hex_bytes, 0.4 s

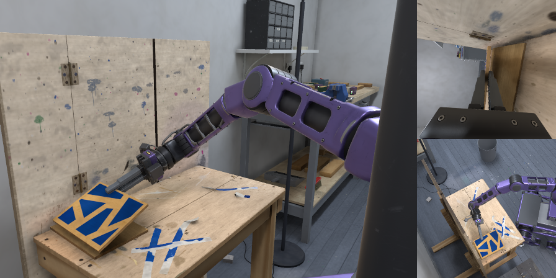R -239 355 784, -74 37 -56, 23 92 31, 6. Camera 436, 0 26 97, 100 -1 0

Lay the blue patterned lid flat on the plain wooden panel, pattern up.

89689E8498047E87FCFF2
